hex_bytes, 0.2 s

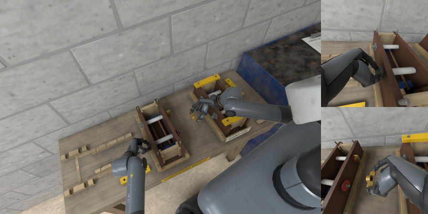R 106 808 491, -56 70 -45, -29 34 89, 30, tips 17 15 123, 26 79 125, 6 45 64, -14 43 56. L -152 846 351, 59 76 26, 54 -13 -83, 6, tips 17 -29 123, 24 -58 125, 6 -45 63, -14 -43 57. Base. Camera 931, -8 82 57, 100 10 0

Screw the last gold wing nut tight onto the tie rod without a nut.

8527889E28C69638B9D8D800800800800800800800800800800800800800800800800800800FFF800800800800800800800800800800800800800800800
